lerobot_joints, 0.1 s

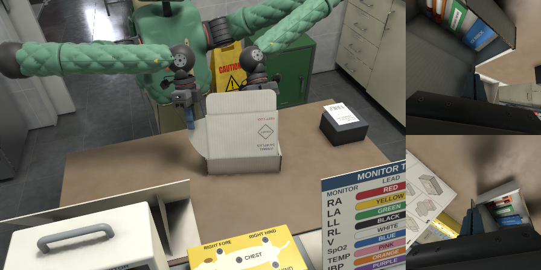R joints 126 40 -106 117 94 -82 25, 707 -112 178, 38 -6 -92, -70 63 -33, 2. L joints 128 44 -117 123 66 -62 91, 762 127 151, 71 -8 -70, -1 99 -13, 2. Torso joints 446. Base. Camera 1475 -290 832, -72 20 -67, 34 94 -8
{"right_j1.pos": 125.6, "right_j2.pos": 40.1, "right_j3.pos": -106.2, "right_j4.pos": 117.2, "right_j5.pos": 93.9, "right_j6.pos": -81.9, "right_j7.pos": 24.8, "right_grip.pos": 2, "left_j1.pos": 128.0, "left_j2.pos": 43.9, "left_j3.pos": -116.6, "left_j4.pos": 123.1, "left_j5.pos": 66.4, "left_j6.pos": -62.4, "left_j7.pos": 91.0, "left_grip.pos": 2, "t1.pos": 446.2, "forward.pos": 0.0, "left.pos": 0.0, "turn_left.pos": 0.0}

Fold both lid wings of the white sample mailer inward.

{"right_j1.pos": 125.1, "right_j2.pos": 39.7, "right_j3.pos": -105.9, "right_j4.pos": 115.6, "right_j5.pos": 96.5, "right_j6.pos": -82.6, "right_j7.pos": 28.1, "right_grip.pos": 0, "left_j1.pos": 128.4, "left_j2.pos": 43.2, "left_j3.pos": -116.6, "left_j4.pos": 121.6, "left_j5.pos": 69.9, "left_j6.pos": -62.6, "left_j7.pos": 87.0, "left_grip.pos": 0, "t1.pos": 446.4, "forward.pos": 0.1, "left.pos": 0.1, "turn_left.pos": 0.0}
